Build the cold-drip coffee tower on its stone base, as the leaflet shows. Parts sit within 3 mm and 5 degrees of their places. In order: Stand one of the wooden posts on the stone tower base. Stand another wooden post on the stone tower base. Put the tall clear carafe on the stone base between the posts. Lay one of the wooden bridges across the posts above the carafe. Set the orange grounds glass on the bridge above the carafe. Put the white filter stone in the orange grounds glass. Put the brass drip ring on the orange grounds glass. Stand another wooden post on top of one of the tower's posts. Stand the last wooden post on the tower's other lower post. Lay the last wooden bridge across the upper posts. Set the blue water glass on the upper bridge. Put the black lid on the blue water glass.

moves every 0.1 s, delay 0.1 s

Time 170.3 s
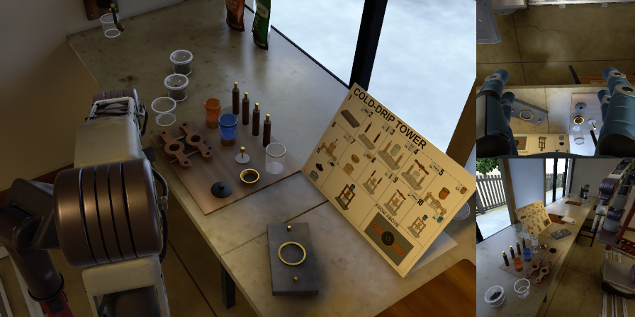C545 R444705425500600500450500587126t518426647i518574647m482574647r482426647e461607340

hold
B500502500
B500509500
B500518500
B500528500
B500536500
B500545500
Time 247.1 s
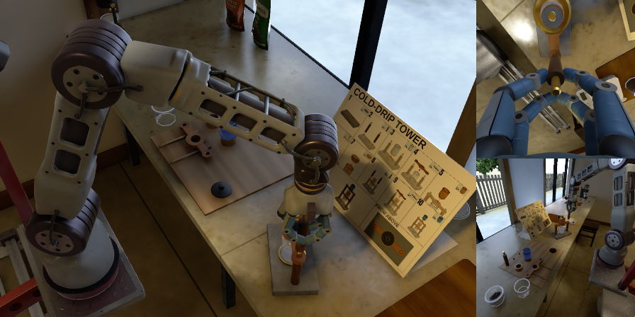C545 R529709406501600500600499498015t519485646i518516646m482505642r482495642e442612416

R499513500
R500512500
R500510500
R500506500
hold
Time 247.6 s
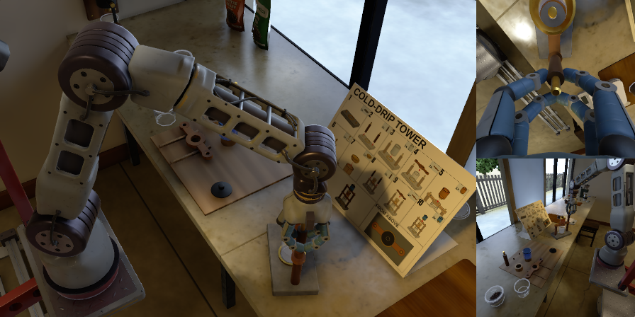C545 R529715406501600500600499498015t519485646i518516646m482505642r482495642e445613416

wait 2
R500500500t500511496i500482493m500489495r500511495
R500501500t499500500i500499500m500499500r500501500
Rt500499500i500501500m500501500r500499500
hold
Rt500500499i500500499m500500499r500500499
Rt500499500i500500499m500501500r500499500
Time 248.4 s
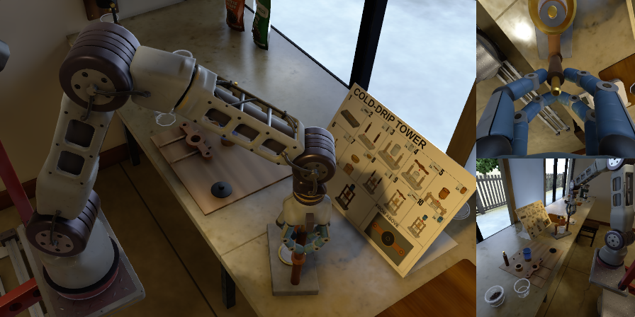C545 R529716406501600500600499498019t518483646i518518647m482507643r482493643e445613416

Rt500495500i500504500m500505500r500495500
Rt500492500i500508500m500512502r500488502
Rt500493500i500507501m500513503r500486503
Rt500497500i500503500m500511503r500488503
R500495500t500501500m500507502
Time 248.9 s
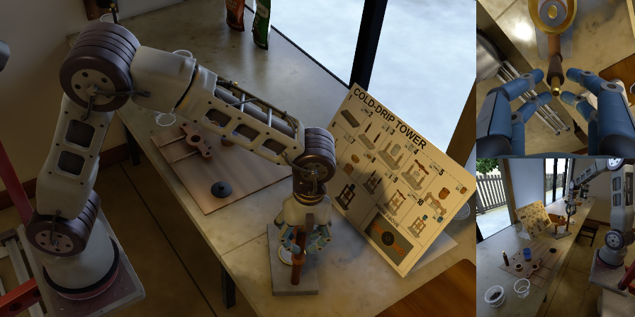C545 R529716406501600500600499498033t518475646i518524646m482516645r482484644e445613416

R500486500i500499500r500496501
R499474504
R498462511
R496459523m500501500
R492466537
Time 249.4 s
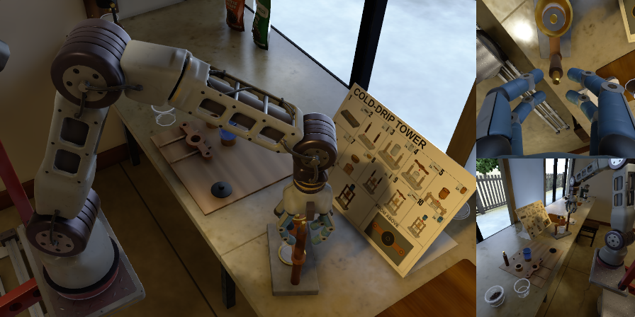C545 R529707408501600500600499498032t518476646i518524647m482523646r482477646e441611417

R489476548
R488484553
R489491555
R488495556
R488497556
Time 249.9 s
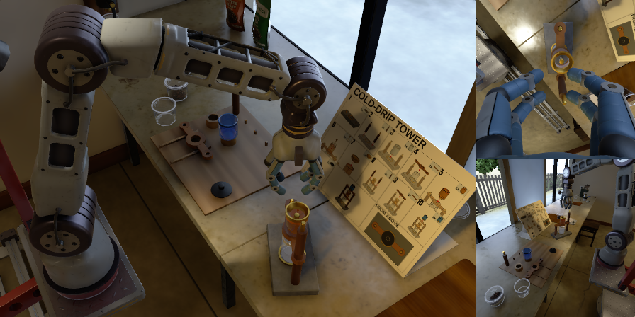C545 R524695431501600499600499498032t518476646i518524647m482524646r482477646e433609423

R487499556
R488501556
R488503556
R488504556
R487505556
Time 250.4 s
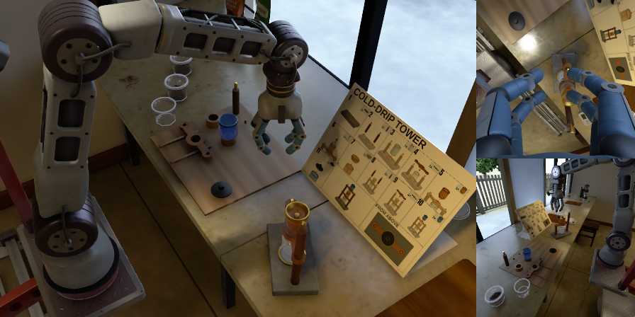C545 R519694460501600499600499498032t518476646i518524647m482524646r482477646e433609430

R487506556
R488508556501500501500
R488508556
R488510555
R487510555
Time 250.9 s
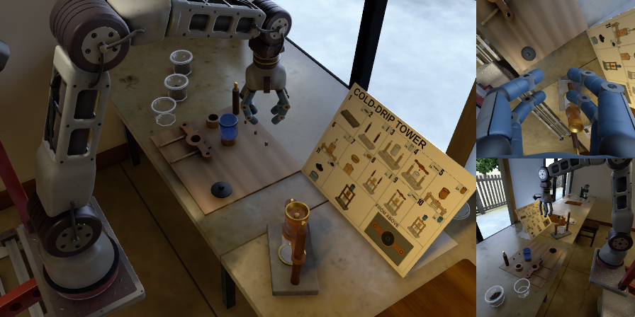C545 R513698489500600499600500498032t518476646i518524647m482524646r482477646e436612441

R488511555
R488512555
R488513554
R488514554
R488515554
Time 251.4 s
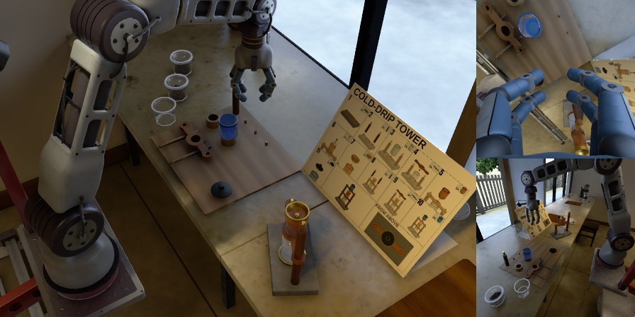C545 R507703517500600499600500498032t518476646i518524647m482524646r482477646e441618455

R488517554
R488519553
R488521552
R488523551501501500500
R489525549
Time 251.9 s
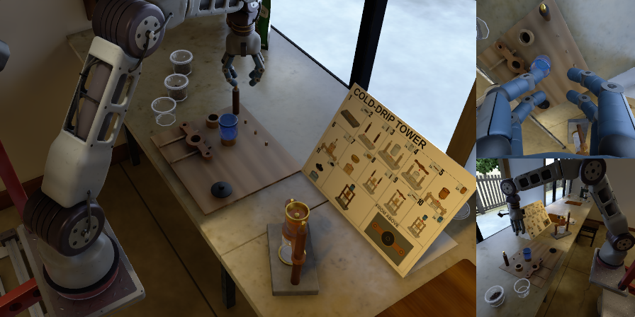C545 R502711542500600499600500498032t518476646i518524647m482524646r482477646e446629473

R490530545
R492531536
R495528523
R498519511
R499510504
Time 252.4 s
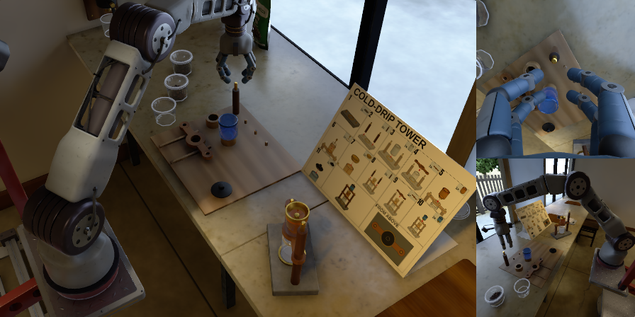C545 R498726565500600500600500497032t518476646i518524647m482524646r482477646e448642489

hold
hold
hold
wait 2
R501499500
hold
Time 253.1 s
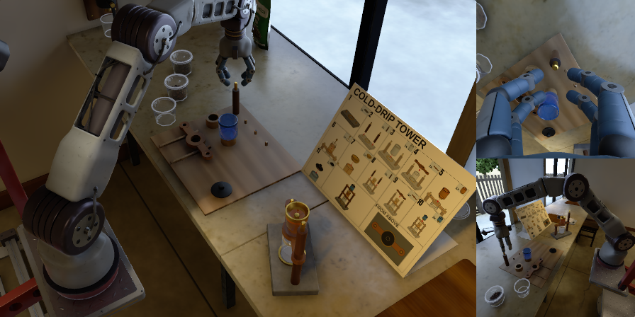C545 R498729566500600500600500497032t518476646i518524647m482524646r482477646e449643489

hold
hold
R500513500500500501500
R499526500
R499535499
R499533499
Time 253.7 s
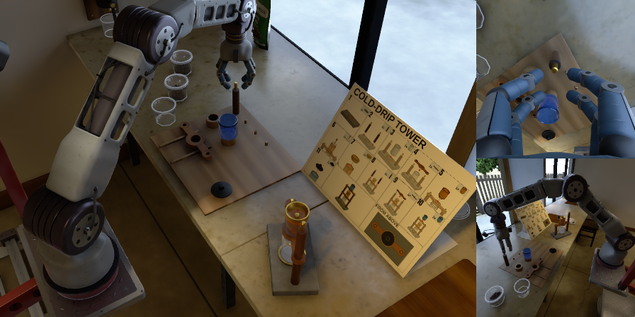C545 R498732566499600500600501497032t518476646i518524647m482524646r482477646e449645490

R500528500
R500519500t500501500i500498500m500499500r500501500
R500511500t500504500i500495500m500495500r500505500
R500506500t500508500i500492500m500492500r500508500
Rt500510500i500490500m500490500r500510500
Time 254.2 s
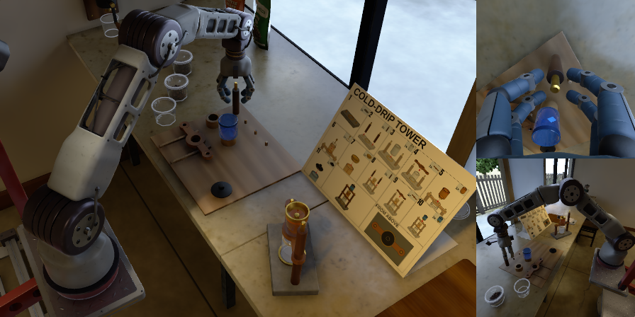C545 R498746566499600500600501497029t518477646i518523647m482523646r482478646e451649493

Rt500505499i500492498m500492498r500507498
Rt500511495i500481492m500482492r500517492
Rt500519490i500470484m500474486r500526486
Rt500521490i500470484m500476487r500524487
Rt500522490i500469484m500481490r500520490
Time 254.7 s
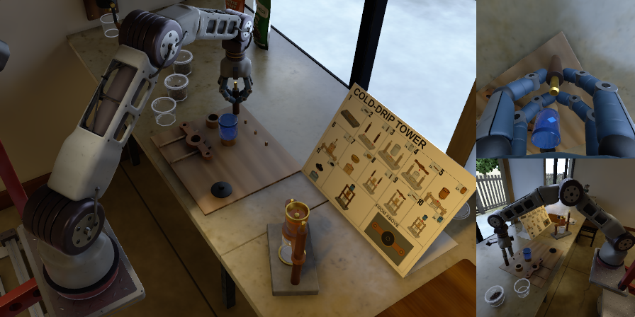C545 R498746566499600500600501497016t518484646i518516646m482506642r482494642e451649493

R500498500r500519490
R500489500
R501478498
R503466490
R506460478
R510461465
